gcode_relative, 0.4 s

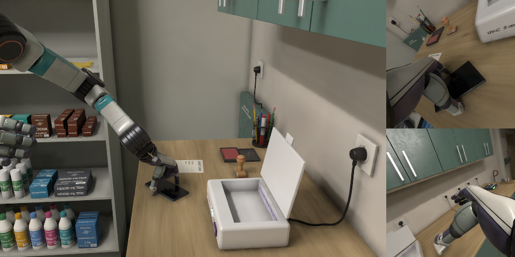R 462 36 401, 39 83 -39, 91 -30 27, 93, tips 15 -10 122, 21 103 119, 4 105 123, -13 105 119, -28 101 98. L 268 529 13, 0 -2 -100, -8 -100 2, 53, tips 15 1 123, 16 -96 121, 6 -36 87, -8 -32 78, -18 -32 70. Camera 971 -171 592, -60 72 -35, 76 64 0

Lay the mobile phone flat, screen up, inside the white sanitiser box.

T1 G91 G1 X-0.3 Y0.2 Z0.0
T2 G91 G1 X-1.1 Y0.2 Z0.5 A0.0 B0.0 C0.0 S49.6
T2 M100 (thumb) -0.1 -2.4 -0.1
T2 M100 (index) -0.9 0.7 0.3
